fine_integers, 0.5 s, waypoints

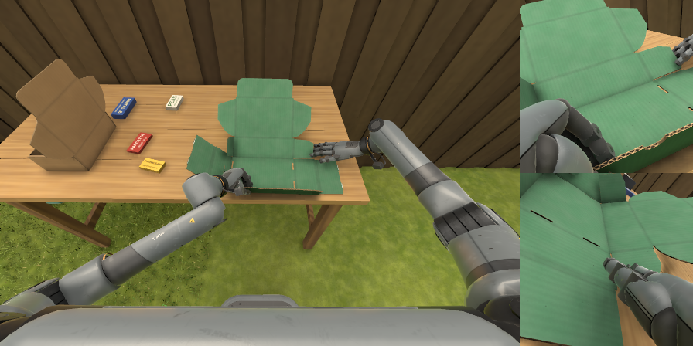R 628 -295 -5, 4 8 -100, 44 89 9, 28, tips 60 102 74, 33 143 96, 6 152 103, -22 144 97. L 486 41 39, -2 -43 -90, -100 8 -2, 0, tips 17 -41 122, 24 -54 122, 6 -58 123, -14 -58 120. Base. Head 0 54. Camera 121 1 643, 59 0 -81, 0 -100 0
62756,-29521,-516,7128,30400,1368,2832,6001,10246,7387,3336,14300,9597,560,15155,10303,-2190,14447,9693,48559,4136,3885,18890,-20640,4466,0,1699,-4056,12156,2417,-5405,12249,560,-5752,12282,-1361,-5840,12029,0,0,0,18,9468

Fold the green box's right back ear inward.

59459,-22334,1570,4547,31002,1381,2836,5843,10318,7390,3303,14256,9651,560,15331,10030,-2202,14358,9745,48552,4226,2988,18924,-20556,4232,0,2149,-6769,10844,2327,-4208,11741,560,-5155,12058,-1362,-5473,11883,7,0,-12,-7,9456
